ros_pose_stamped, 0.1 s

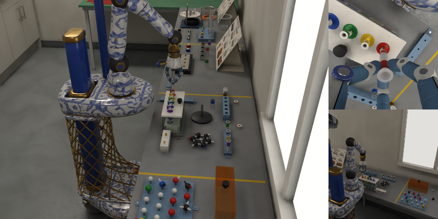R 342 45 225, -3 2 -100, -1 100 2, 9, tips 0 -11 146, 13 7 146, -10 5 145. Base. Camera 520 -1665 1173, -11 83 -55, 99 12 -1
pose: {position: {x: 0.3417, y: 0.0452, z: 0.2252}, orientation: {x: 0.005, y: -1.000, z: -0.010, w: 0.017}}
gripper: {position: 0.0091}
thumb: {thumb_x: 0.0000, thumb_y: -0.0112, thumb_z: 0.1456}
index: {index_x: 0.0132, index_y: 0.0074, index_z: 0.1461}
middle: {middle_x: -0.0099, middle_y: 0.0055, middle_z: 0.1451}
base: {forward: 0.0000, left: 0.0000, turn_left: 0.000}

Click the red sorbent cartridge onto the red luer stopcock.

pose: {position: {x: 0.3418, y: 0.0454, z: 0.2268}, orientation: {x: 0.006, y: -1.000, z: -0.010, w: 0.016}}
gripper: {position: 0.0000}
thumb: {thumb_x: 0.0000, thumb_y: -0.0059, thumb_z: 0.1433}
index: {index_x: 0.0058, index_y: 0.0034, index_z: 0.1424}
middle: {middle_x: -0.0040, middle_y: 0.0020, middle_z: 0.1417}
base: {forward: 0.0001, left: 0.0001, turn_left: 0.000}
